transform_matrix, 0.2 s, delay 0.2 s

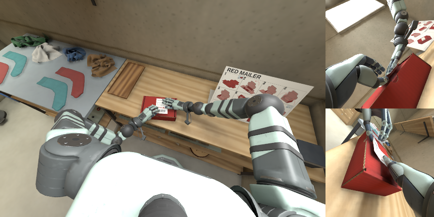R 477 62 810, 7 25 -97, 26 93 26, 25, tips 47 87 62, 25 121 81, 7 130 84, -11 122 81. L 403 149 869, 71 -42 -57, -49 28 -82, 16, tips 12 -24 104, 17 -51 105, 3 -53 105, -10 -53 102. Base. Head 18 62. Camera 114 20 1513, 44 14 -89, 30 -95 0
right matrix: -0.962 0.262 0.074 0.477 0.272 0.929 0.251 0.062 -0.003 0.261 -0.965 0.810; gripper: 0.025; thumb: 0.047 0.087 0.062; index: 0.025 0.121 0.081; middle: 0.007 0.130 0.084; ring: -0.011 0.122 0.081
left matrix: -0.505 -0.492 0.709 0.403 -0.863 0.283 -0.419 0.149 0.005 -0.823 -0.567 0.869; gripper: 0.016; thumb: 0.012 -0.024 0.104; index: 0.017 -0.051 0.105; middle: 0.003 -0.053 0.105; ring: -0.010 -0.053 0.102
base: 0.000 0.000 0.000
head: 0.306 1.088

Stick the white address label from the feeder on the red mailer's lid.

right matrix: -0.957 0.284 0.057 0.478 0.289 0.936 0.201 0.056 0.004 0.209 -0.978 0.801; gripper: 0.011; thumb: 0.047 0.087 0.063; index: 0.020 0.116 0.085; middle: 0.001 0.121 0.094; ring: -0.017 0.115 0.089
left matrix: -0.505 -0.493 0.709 0.381 -0.863 0.282 -0.419 0.161 0.006 -0.823 -0.568 0.871; gripper: 0.014; thumb: 0.015 -0.026 0.103; index: 0.017 -0.052 0.106; middle: 0.003 -0.052 0.105
head: 0.309 1.087
